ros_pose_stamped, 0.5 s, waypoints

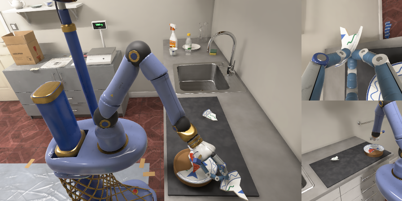R 548 -222 105, 60 -58 -55, -37 40 -84, 2, tips 0 -11 147, 6 5 145, -6 5 145. Base. Camera 342 -646 767, -9 81 -57, 100 5 -7
pose: {position: {x: 0.5476, y: -0.2220, z: 0.1047}, orientation: {x: -0.332, y: 0.815, z: -0.434, w: 0.192}}
gripper: {position: 0.0016}
thumb: {thumb_x: 0.0000, thumb_y: -0.0111, thumb_z: 0.1467}
index: {index_x: 0.0061, index_y: 0.0046, index_z: 0.1454}
middle: {middle_x: -0.0061, middle_y: 0.0046, middle_z: 0.1453}
base: {forward: 0.0000, left: 0.0000, turn_left: 0.000}

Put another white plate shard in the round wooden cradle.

pose: {position: {x: 0.5471, y: -0.2213, z: 0.1052}, orientation: {x: -0.332, y: 0.815, z: -0.435, w: 0.192}}
gripper: {position: 0.0000}
thumb: {thumb_x: 0.0000, thumb_y: -0.0025, thumb_z: 0.1427}
index: {index_x: -0.0007, index_y: 0.0004, index_z: 0.1414}
middle: {middle_x: 0.0008, middle_y: -0.0004, middle_z: 0.1413}
base: {forward: -0.0623, left: 0.0554, turn_left: 0.001}
